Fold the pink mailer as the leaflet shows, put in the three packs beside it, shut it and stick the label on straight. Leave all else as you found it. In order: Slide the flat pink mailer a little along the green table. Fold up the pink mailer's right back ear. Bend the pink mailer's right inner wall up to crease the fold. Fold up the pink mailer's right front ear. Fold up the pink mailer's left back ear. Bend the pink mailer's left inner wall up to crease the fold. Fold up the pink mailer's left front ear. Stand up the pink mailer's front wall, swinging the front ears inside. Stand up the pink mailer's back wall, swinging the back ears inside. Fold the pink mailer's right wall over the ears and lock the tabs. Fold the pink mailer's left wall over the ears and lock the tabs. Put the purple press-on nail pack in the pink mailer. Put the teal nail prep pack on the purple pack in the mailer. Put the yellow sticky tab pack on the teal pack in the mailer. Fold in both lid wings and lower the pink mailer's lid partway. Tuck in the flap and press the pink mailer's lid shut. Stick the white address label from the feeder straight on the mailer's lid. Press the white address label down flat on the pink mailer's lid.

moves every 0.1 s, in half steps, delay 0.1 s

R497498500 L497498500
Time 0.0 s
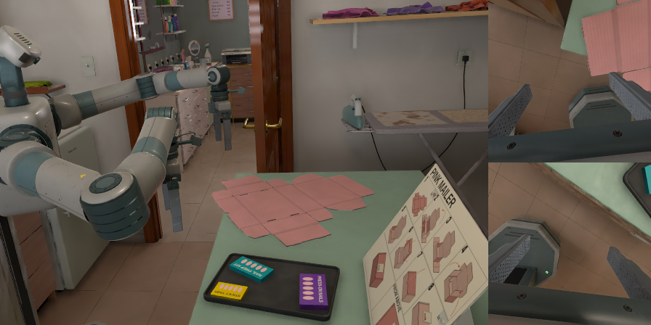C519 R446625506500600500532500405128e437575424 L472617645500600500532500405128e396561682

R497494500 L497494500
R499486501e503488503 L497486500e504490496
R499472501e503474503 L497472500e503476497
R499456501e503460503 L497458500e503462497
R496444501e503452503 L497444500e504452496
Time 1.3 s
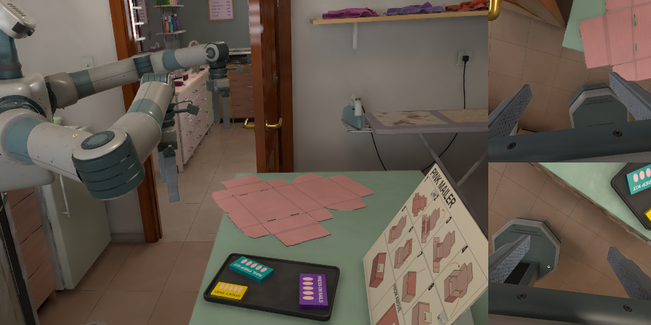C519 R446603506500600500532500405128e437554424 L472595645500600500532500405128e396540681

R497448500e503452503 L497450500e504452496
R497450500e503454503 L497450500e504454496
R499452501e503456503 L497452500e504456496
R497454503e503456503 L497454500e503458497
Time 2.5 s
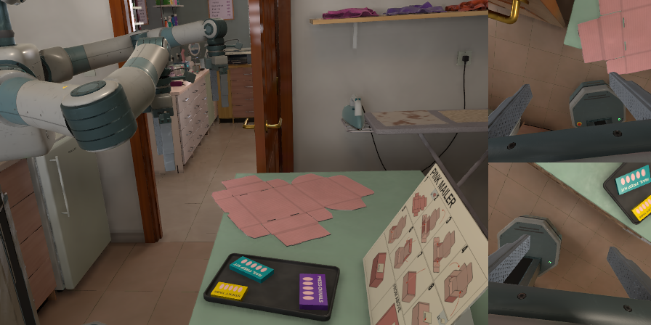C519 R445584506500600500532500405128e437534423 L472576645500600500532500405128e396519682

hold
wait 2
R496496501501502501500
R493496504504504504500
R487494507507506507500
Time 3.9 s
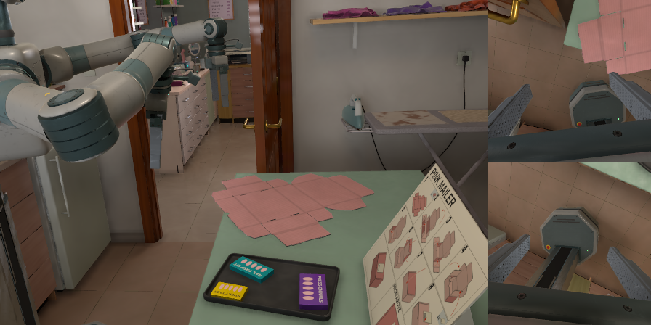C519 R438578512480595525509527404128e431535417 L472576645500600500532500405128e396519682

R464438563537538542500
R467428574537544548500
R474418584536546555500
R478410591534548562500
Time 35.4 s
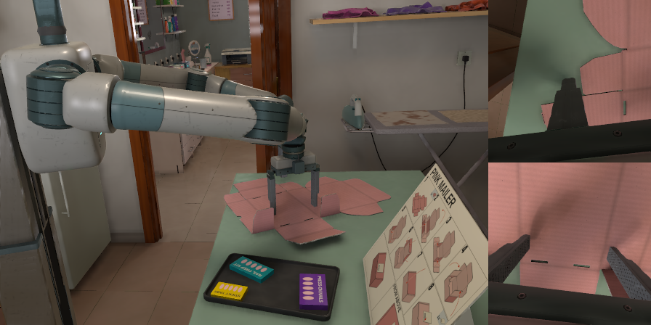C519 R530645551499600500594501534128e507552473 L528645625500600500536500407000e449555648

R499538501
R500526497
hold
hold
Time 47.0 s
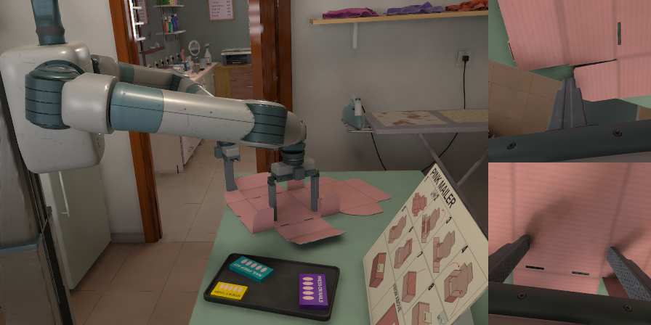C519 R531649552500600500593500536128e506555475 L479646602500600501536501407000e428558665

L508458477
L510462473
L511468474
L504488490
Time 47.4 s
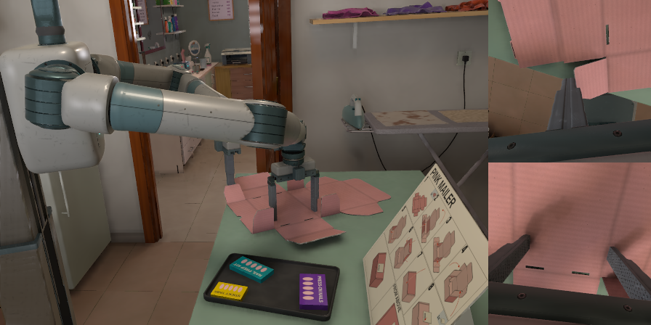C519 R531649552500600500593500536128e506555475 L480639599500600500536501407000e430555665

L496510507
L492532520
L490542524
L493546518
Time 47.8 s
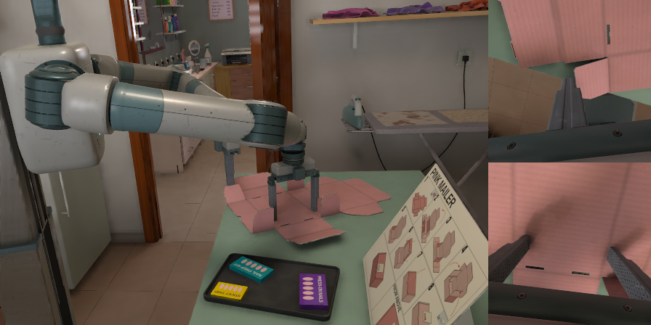C519 R531649552500600500593500536128e506555475 L479641601500600500536500407000e429555666

L494546511e492518500
L499534499
L503516489
L506490483
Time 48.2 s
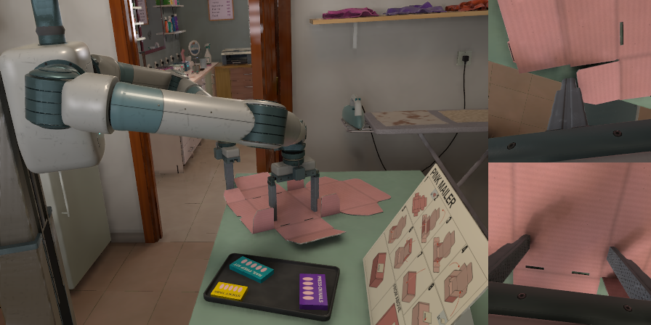C519 R531649552500600500593500536128e506554475 L478649602500600500536500407000e427558666

L506466483
L508452477
L512448470
L514450463
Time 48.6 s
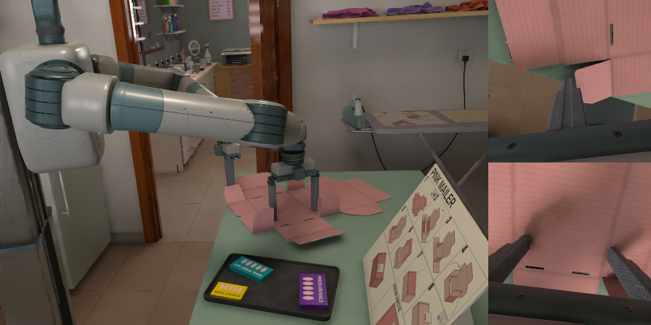C519 R531649552500600500593500536128e506554475 L479643600500600500536500407000e429557665

L517454457
L519464452
L522474446e548490466
L524492439
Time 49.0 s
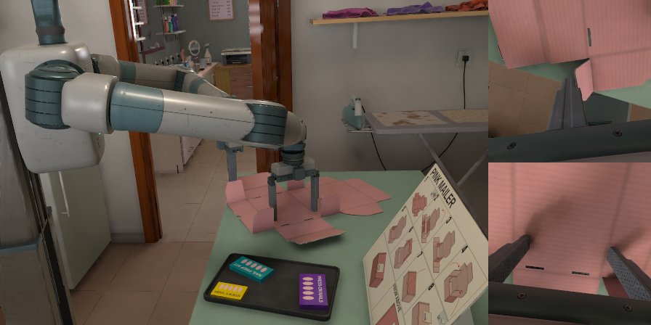C519 R531649552500600500593500536128e506554475 L482636592500600500536500407000e434554662

L525510438
L524528439
L521538445
L517544455
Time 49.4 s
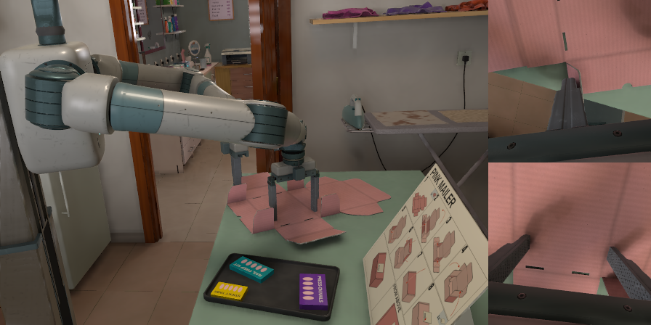C519 R531649552500600500593500536128e506555475 L487638582500600500536500407000e443555654

L512546465
L508544477
L506540486
L501526493
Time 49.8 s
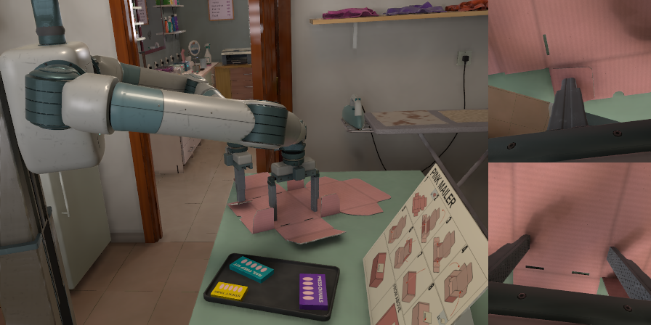C519 R531649552500600500593500536128e506555475 L489646576500600500536500407000e447561648

hold
hold
R497516497 L496482504
R497520497 L494458511e497470514
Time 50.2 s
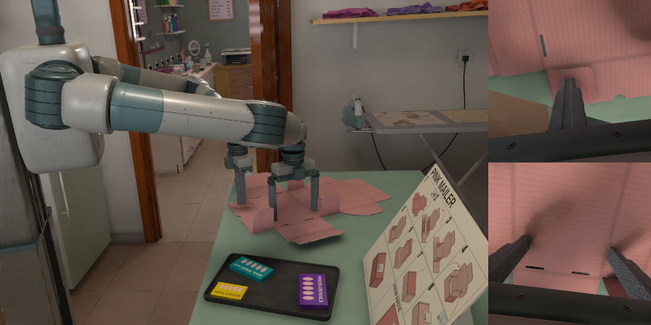C519 R531649552500600500593500536128e506555475 L489648575500600500536500407000e447563647

R497522497 L489442528
R497526497 L483442543
L476458558
L474472564500504500500
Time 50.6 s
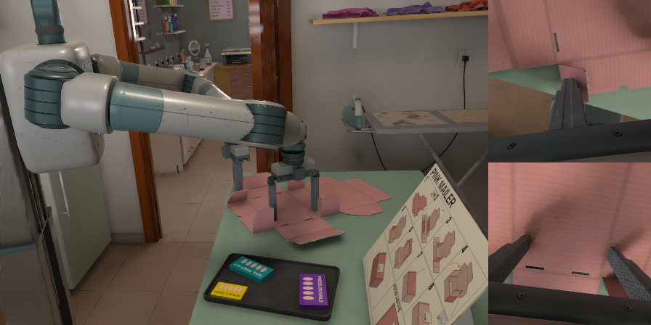C519 R531649552500600500593500536128e506555475 L487639580500600500536500407000e445557651

L474486555500518500500
L475496540501532501500
L478500523501542501500
L482502513501546501500
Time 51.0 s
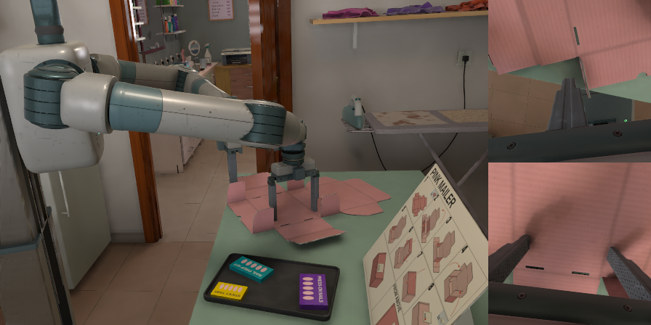C519 R531649552500600500593500536128e506555475 L482636590501600500524500403000e437554659

L482502504500546500500e492486511
L480504500500546500500
L477506495500546500500
L474506489501546501500
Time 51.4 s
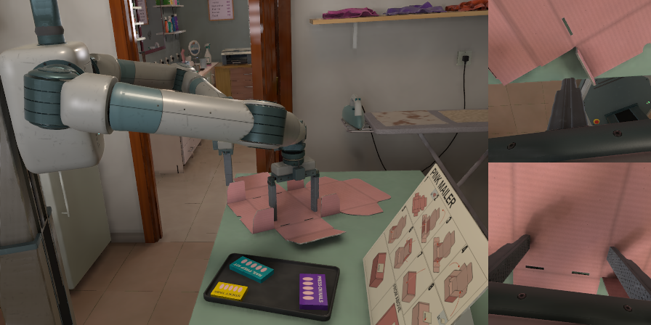C519 R531649552500600500593500536128e506555475 L479637591501600500496500400000e435552661

L473506485501546501500
L473506485500546500500
L473506485499546501500
L473508485499546501500
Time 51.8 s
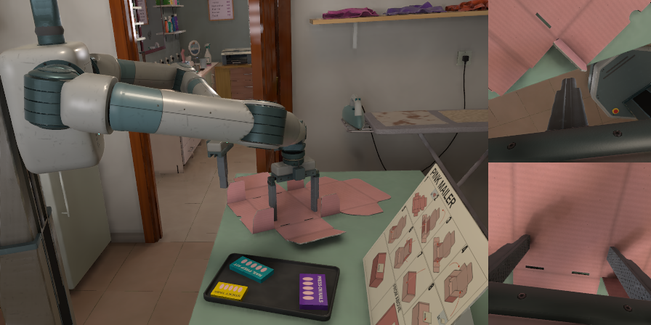C519 R531649552500600500593500536128e506555475 L474638589501600500468500405000e435552662

L474508483500546500500
L479506482500546500500
L487506482500546500500
L494506480500546500500
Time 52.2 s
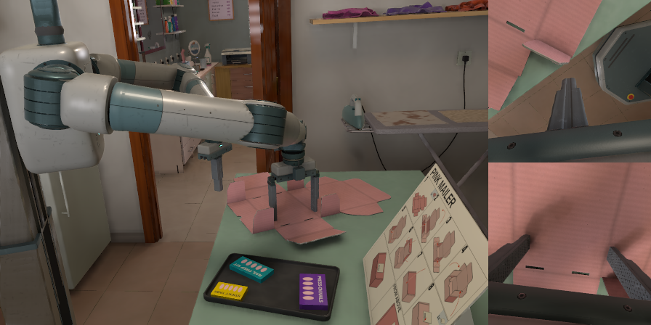C519 R531649552500600500593500536128e506555475 L469639586500600500443500418000e435552661

L501506479500546500500e522492483
L507506479500546500500
L511506477500546500500
L513506476501546501500
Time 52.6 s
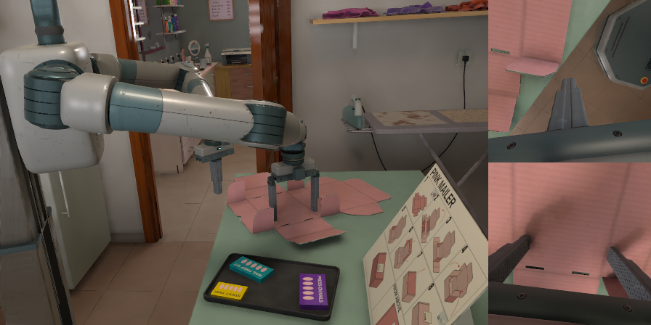C519 R531649552500600500593500536128e506555475 L470640582500600500422500438000e439552659

L514506477500544500500
L517504480500540500500
L521504493500528500500
L527500501
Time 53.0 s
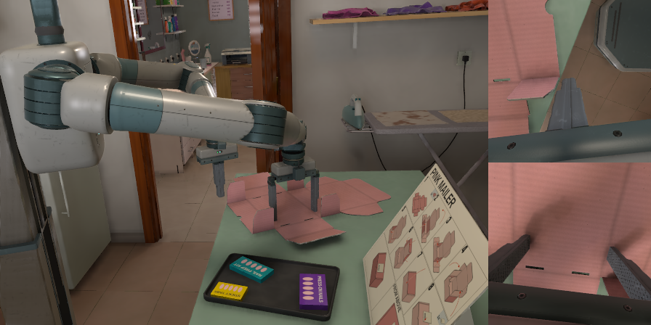C519 R531649552500600500593500536128e506555475 L472641579500600500408500460000e443551655

L527490507
L526476508
L526468511
L533464512
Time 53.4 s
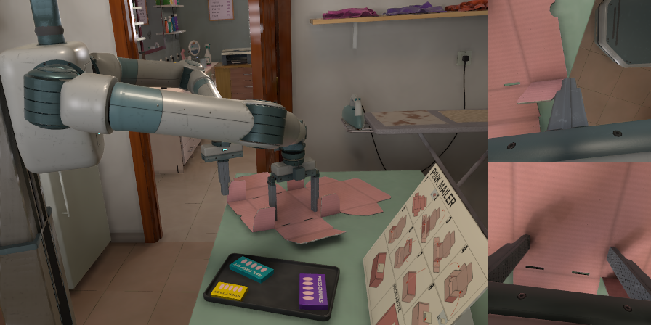C519 R531649552500600500593500536128e506555475 L476639579499600500407499464000e444549654

L540466517
L547468518
L554472522e506472500
L560480522
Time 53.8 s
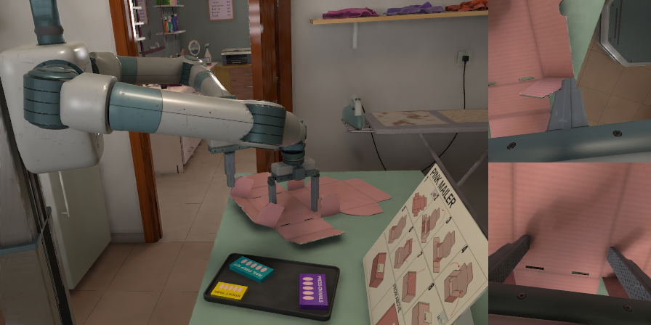C519 R531649552500600500594500535128e506555475 L482633582499600500407499464000e444545655

L564490526
L564500526
L560510525
L550516521
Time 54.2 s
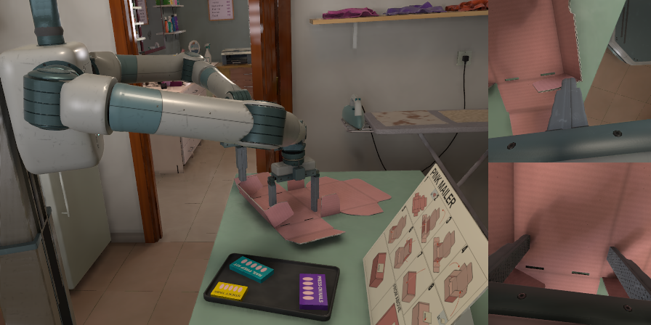C519 R531649552500600500594500535128e506555475 L492630586499600500407499464000e446542654

L531514514
L516512507
hold
hold
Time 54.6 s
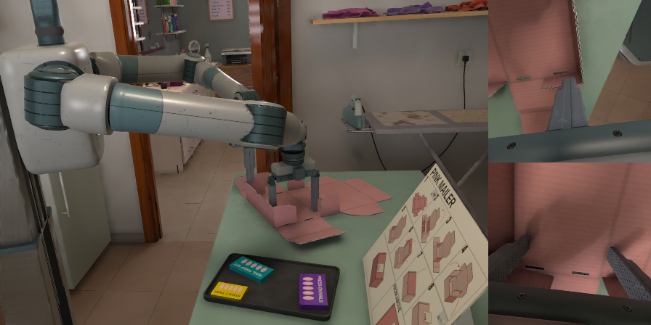C519 R531649552500600500594500535128e506555475 L497632588500600500407500464000e447543652

hold
R496500496
R494472497
R485436507
R472400523500498500460e509440508
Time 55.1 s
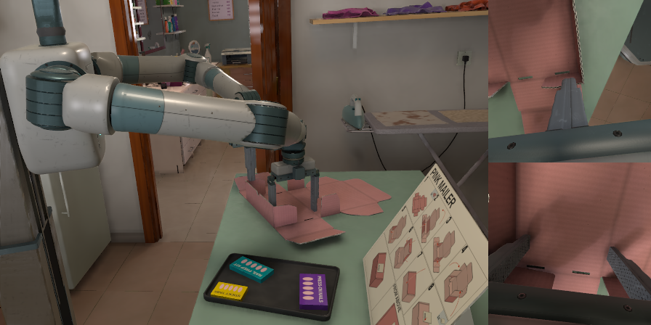C519 R530647552500600500593500536128e506555475 L498632588500600500407500464000e447543653

R454388536500500500460
R435394540500500500460
R413422529
R393454512
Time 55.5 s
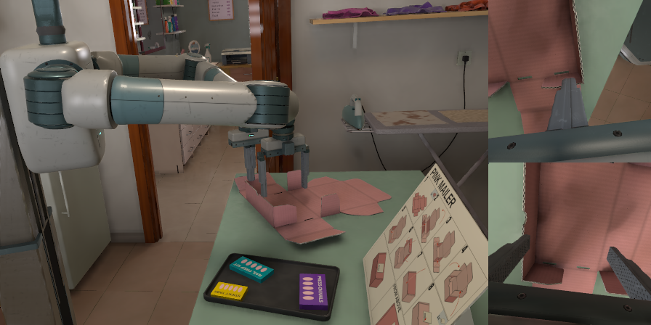C519 R522629558501600500593499536128e508544476 L498632588500600500407500464000e447542653

R387492498e500496500
R400526494500500500460e499512501
R439568496500500500468
R477602500499500501468
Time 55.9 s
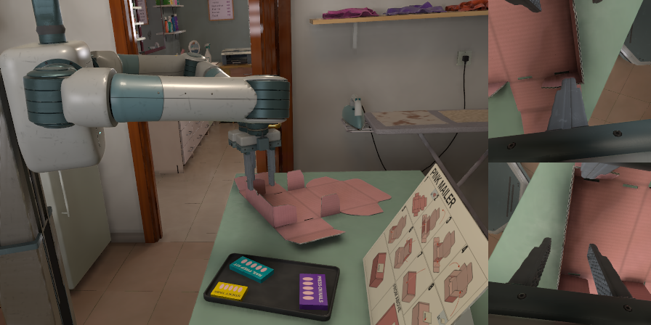C519 R504628559501600500593499536056e508541476 L498632588500600500407500464000e447542653

R503610503500500503500
R509598503
R504562501
hold
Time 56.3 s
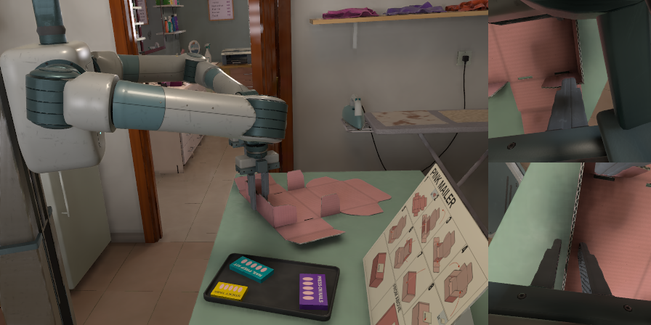C519 R504646559500600500593500536028e506552478 L498632588500600500407500464000e447542653

R499506499
hold
hold
R500498497500500500472
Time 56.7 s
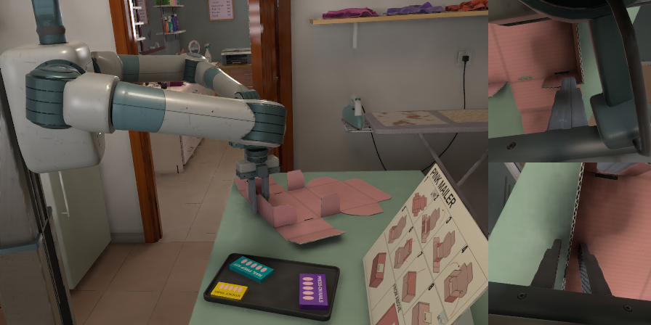C519 R504648559500600500593500536028e506555478 L498632588500600500407500464000e447542653

hold
R499498499
hold
R501498499
R504498487
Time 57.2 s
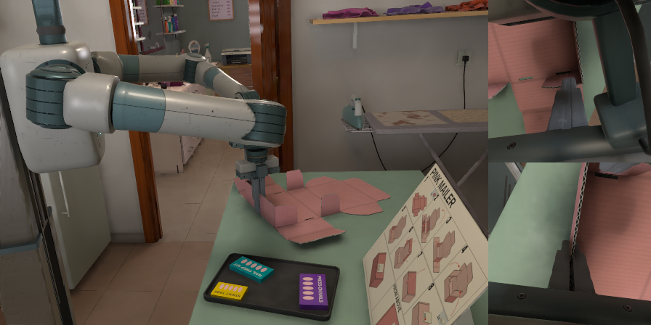C519 R504648559500600500593500537002e506555478 L498632588500600500407500464000e447542653

R507498476
R510498465e505492472
R512500459
R511502460
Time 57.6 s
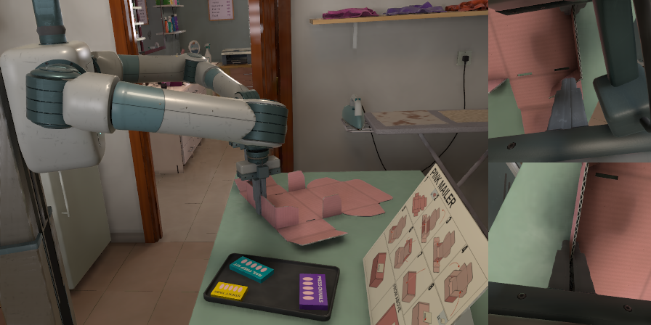C519 R505648556501600500593500536002e506554476 L498632588500600499407500463000e447542653

R508506463
R505514472500500500500
R503520480 L497502503
R500522486 L497490503
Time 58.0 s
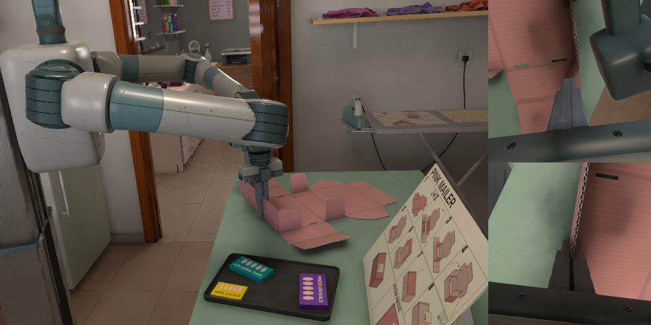C519 R506648552501600500593499536002e507553471 L498632588500600499407500464000e447542653

L501476501
L511466497
L525466497501498501540
L557474500500496500540
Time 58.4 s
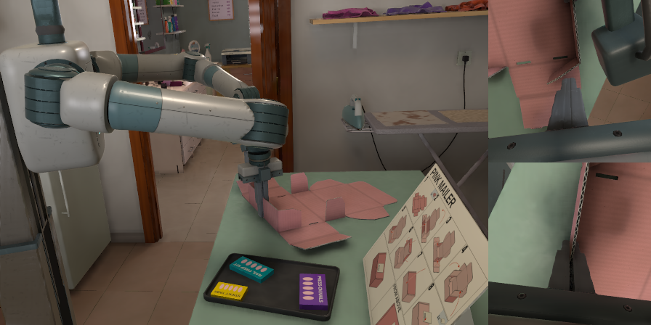C519 R506648552501600501593498536002e507554471 L498628588500600500407500463000e447541653

L589482503500494500540
L613490507500492500540e550496443
L626494509500492503540
L630496516500494503540
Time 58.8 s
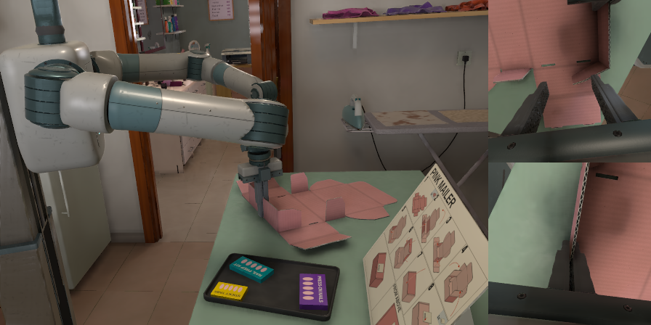C519 R506648552501600501593498536002e507554471 L514625589499600499408499460080e452540647

L623506520499496504534
L601534520499498504500
L572564515497500503500
L538580507499500501500
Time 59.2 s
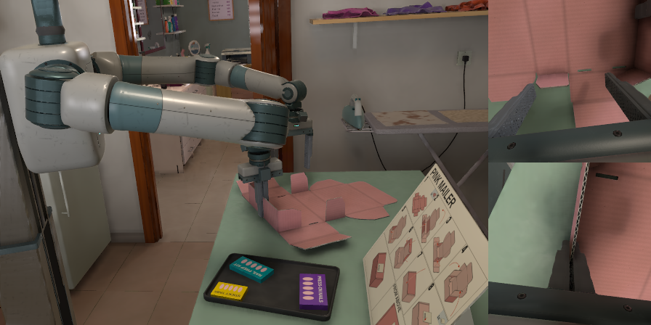C519 R506648552501600501593498536002e507554471 L534628592495600498409495458115e462542633

L513574501
L500550497e506524483
Le501510493
hold
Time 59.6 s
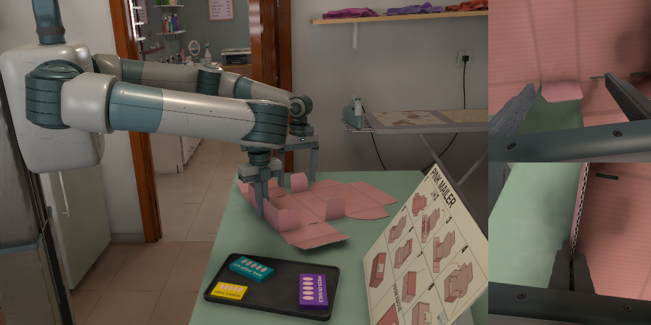C519 R506648552501600501593499536002e507554471 L537640593494600497410494458115e464550626

hold
hold
L494500497
L487500499
L483500497
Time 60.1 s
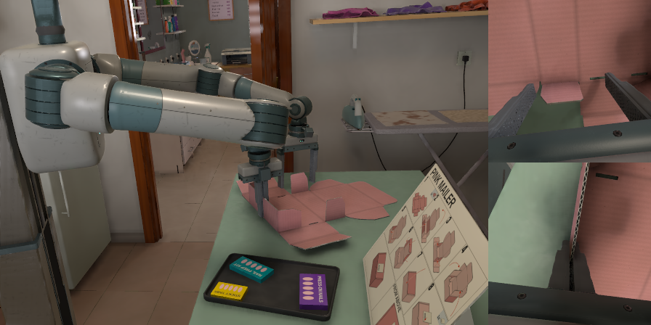C519 R506648552501600501593498536002e507554471 L537640593495600497409494458115e464550626

L482496499
L483488494
L480476492
L474470489
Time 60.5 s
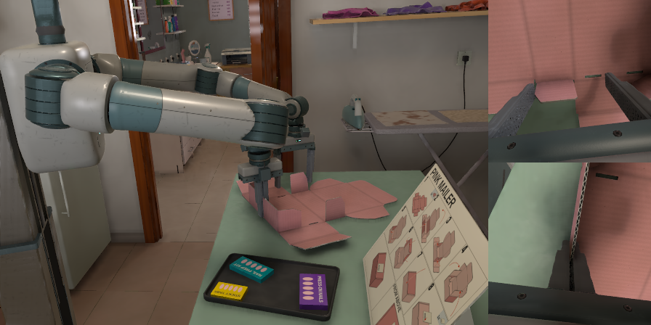C519 R506648552501600501593498536002e507554471 L534640593496600497409495458115e463550629

L469468486
L462468482
L456470479
L450476476500500503500
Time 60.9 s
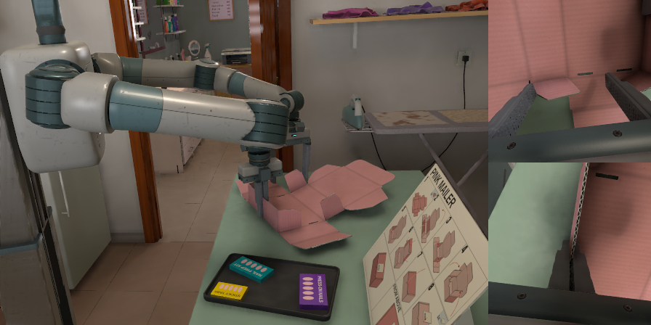C519 R506648552501600501593499537002e507554471 L530634592496600498409496458115e461546634

L445482474e486486523
L440488472e487486521
L438496472
L443504475
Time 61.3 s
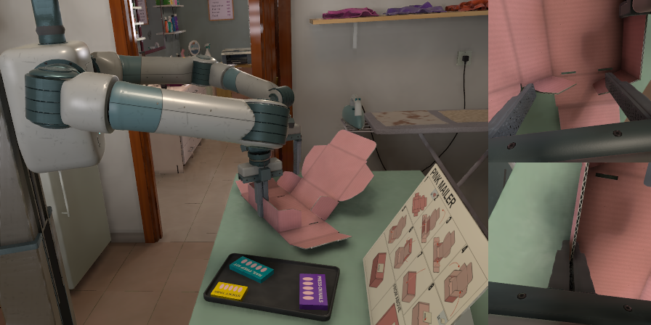C519 R506648552501600500593499537002e507554471 L522630588497600498409497458115e458543639

L452510478
L467510485
hold
hold
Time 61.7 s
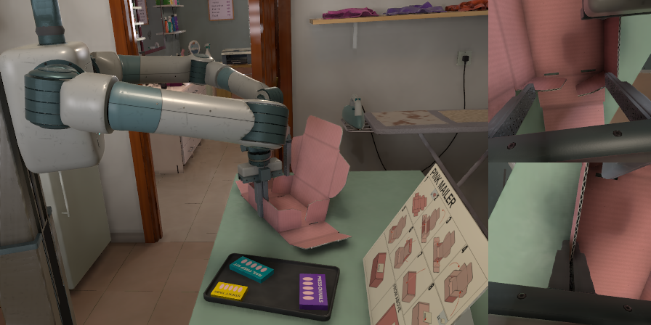C519 R506648552501600501593499537002e507554471 L514630585497600498409497458115e455543642

hold
hold
L491508494500500503500
L487510493500498500497
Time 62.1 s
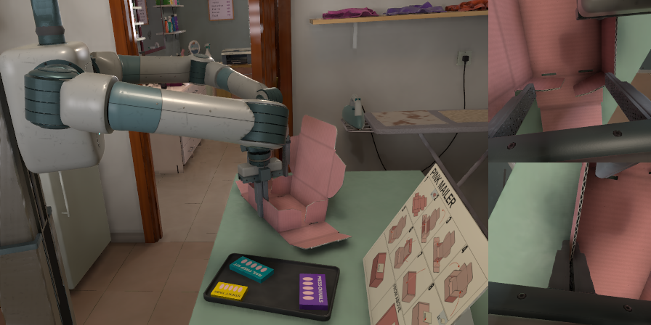C519 R506648552501600501593499537002e507554471 L513630585497600498409496458115e455543643

L483512492501498499500
L484514493503498497500
L489516494
L490520496501500499500
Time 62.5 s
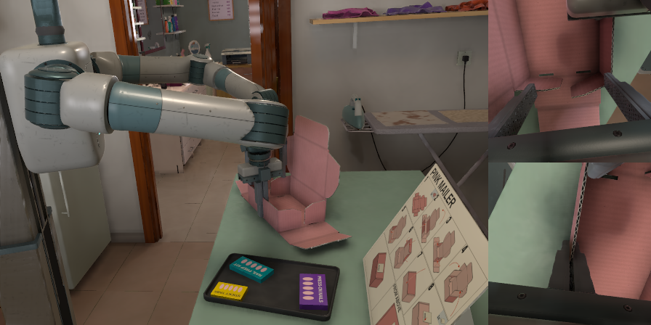C519 R506648552502600501593498537002e507554471 L511631584499600499410499457112e455543644

R503512489
R503502489
R503500489
R503496489499502504528
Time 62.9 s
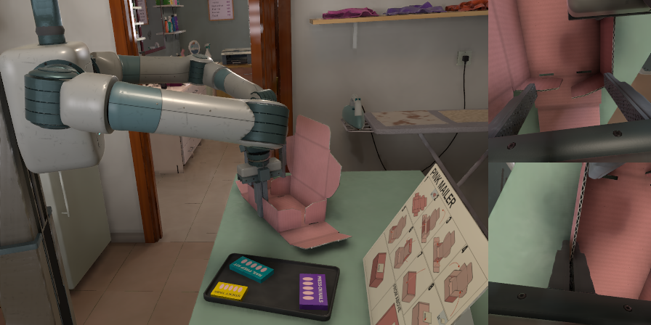C519 R506648552502600501593497537002e507554471 L511631584501600500410500457111e454543644

R501484490 L491520497500500503500
R500468492 L493520499500500503493
R496458499
R497456500
